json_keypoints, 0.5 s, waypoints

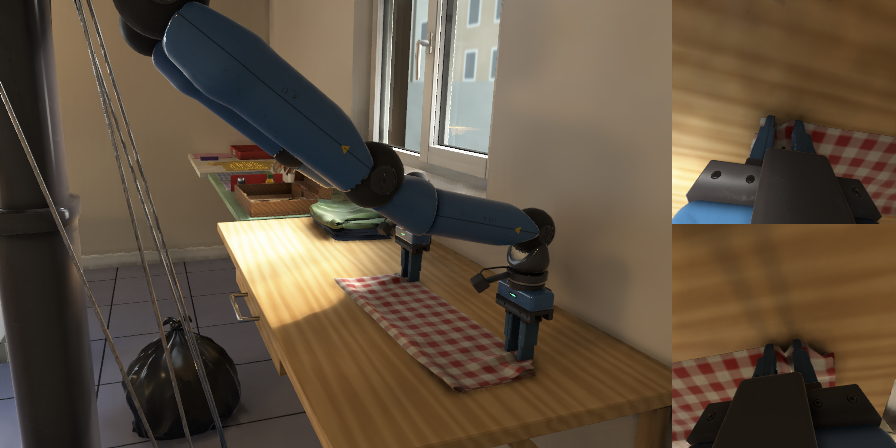R 662 -223 814, 1 0 -100, -1 -100 0, 26. L 661 191 814, 0 0 -100, 0 -100 0, 27. Base. Camera 42 -926 1264, 34 91 -25, 94 -34 2
{"right": {"points": [661.3, -222.9, 934.1, 662.4, -200.3, 814.1, 662.1, -246.2, 814.2]}, "left": {"points": [660.0, 190.1, 934.0, 660.4, 167.1, 814.0, 660.6, 213.9, 814.1]}, "base": [0.0, 0.0, 0.000]}

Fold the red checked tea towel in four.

{"right": {"points": [661.8, -218.7, 930.8, 662.1, -200.2, 810.6, 661.9, -239.0, 810.9]}, "left": {"points": [659.5, 186.7, 929.6, 659.7, 166.9, 809.6, 660.3, 206.7, 809.7]}, "base": [-0.1, -0.2, 0.000]}
